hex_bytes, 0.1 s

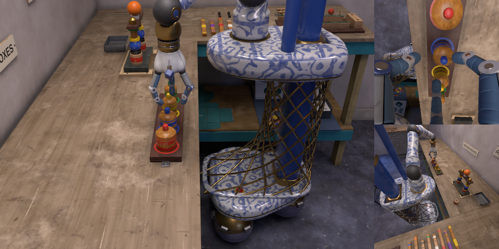R -56 538 962, 1 100 0, -88 1 48, 57, tips 0 -37 147, 32 18 147, -31 18 146. Base. Camera 1517, -1 55 83, 100 2 0

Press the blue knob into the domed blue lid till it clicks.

82276870480080080093A8008008008008008007F1809805800800800
